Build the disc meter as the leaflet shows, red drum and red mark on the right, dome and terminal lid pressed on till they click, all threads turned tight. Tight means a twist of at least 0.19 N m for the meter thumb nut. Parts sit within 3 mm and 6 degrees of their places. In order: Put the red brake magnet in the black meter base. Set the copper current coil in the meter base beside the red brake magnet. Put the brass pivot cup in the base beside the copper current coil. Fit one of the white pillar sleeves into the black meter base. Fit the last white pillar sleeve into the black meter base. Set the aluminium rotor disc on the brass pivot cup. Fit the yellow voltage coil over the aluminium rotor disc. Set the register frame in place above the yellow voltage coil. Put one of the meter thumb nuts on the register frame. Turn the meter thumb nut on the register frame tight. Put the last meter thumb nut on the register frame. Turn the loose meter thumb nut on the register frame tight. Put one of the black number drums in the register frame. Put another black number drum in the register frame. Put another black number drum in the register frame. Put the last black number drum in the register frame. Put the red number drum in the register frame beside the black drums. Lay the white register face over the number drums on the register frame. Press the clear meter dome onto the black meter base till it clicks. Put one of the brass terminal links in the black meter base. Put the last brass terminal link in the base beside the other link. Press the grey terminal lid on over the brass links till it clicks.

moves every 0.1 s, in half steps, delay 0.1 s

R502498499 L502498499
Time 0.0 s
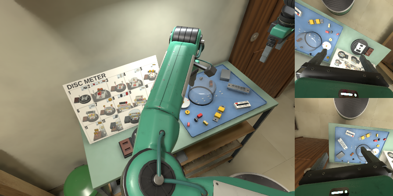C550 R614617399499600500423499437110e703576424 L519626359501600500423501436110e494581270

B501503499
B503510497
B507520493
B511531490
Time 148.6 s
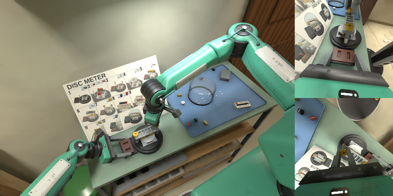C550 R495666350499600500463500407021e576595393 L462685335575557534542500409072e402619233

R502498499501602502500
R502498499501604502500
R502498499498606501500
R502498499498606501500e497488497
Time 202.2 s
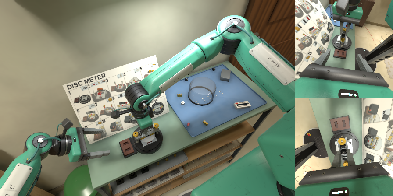C550 R481665344499600500458500591019e563584384 L447653326575557535542500409088e404609215

hold
R502502499500502500500
R502506499
R503508500
R504506499
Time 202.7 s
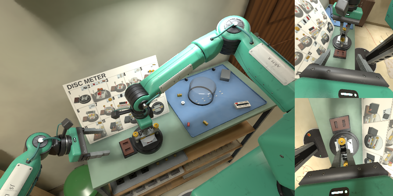C550 R481666344499600500459500591019e562584384 L447653326575557535542500409088e404609215

R504504499
R503504500
R502504499
R502504499
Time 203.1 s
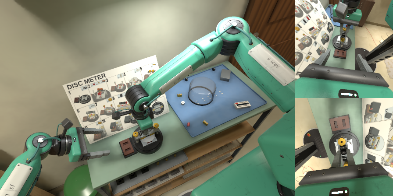C550 R481667344499600500459500591019e562585384 L447653326575557535542500409088e404609215

hold
hold
hold
R503498500500500500510
R503498500500500500506
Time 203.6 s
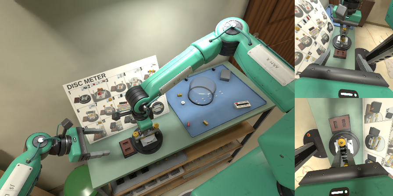C550 R481668344499600500459500591019e562586384 L447653326575557535542500409088e404609215

hold
hold
R504488499
R506470500
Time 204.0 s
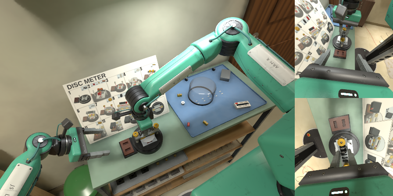C550 R481668345499600500459500591025e562586384 L447653326575557535542500409088e404609215

R520464517501498502507
R545472546503496500500
R566484570503494500500
R575492580503494503500
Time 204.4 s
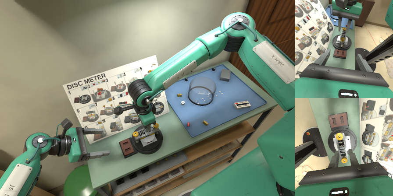C550 R485662349499600501458499591032e568582386 L447653326575557535542500409088e404609215

R577496579503494503500
R575498578503494500500e588498525
R575498578503494500500e585498519
R574496579504494502500
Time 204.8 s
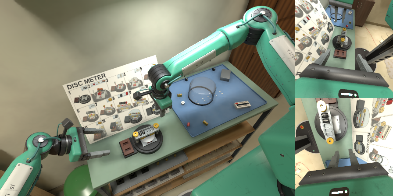C550 R501661366497600503454496588032e588582393 L447653326575557535542500409088e404610215

R575496578504492502500
R577498579503492500500
R575498580503494500500
R574498579504494502500e582510500
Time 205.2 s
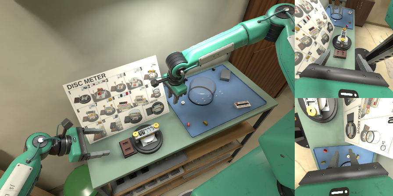C550 R517661383496600505449493586032e609583396 L447653326575557535542500409088e404609215

R574496579504494502500e581508496
R575496578504494502500e578510493
R575498578503494500500e572514491
R574498579503494500500e572514488
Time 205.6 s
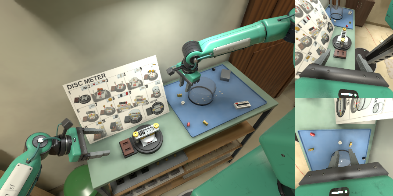C550 R533661401494600508445490583032e627585396 L447653326575557535542500409088e404609215

R574498579504494502500e565514486
R574498579504494502500
R574498579503494503500
R574496579503494503500
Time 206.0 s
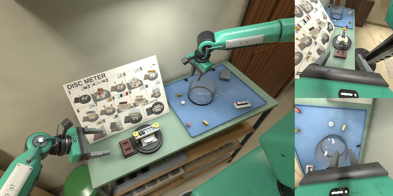C550 R548660418493599510441488580032e642588392 L447653326575557535542500409088e404609215

R574496579504494502500
R573498577504492502500e534508487
R574498579504492502500
R574496579504494502500
